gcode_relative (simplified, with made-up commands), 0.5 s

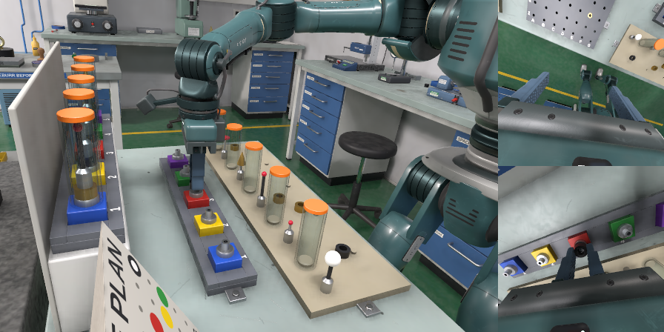R 569 -214 918, 0 0 -100, -28 -96 0, 21. L 370 251 1159, 0 0 -100, 0 -100 0, 110. Base. Camera 794 304 1213, -49 -76 -42, -86 51 8

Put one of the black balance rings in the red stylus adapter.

T1 G91 G1 X0.1 Y0.3 Z-8.7 A0.0 B0.0 C0.0 S36.3
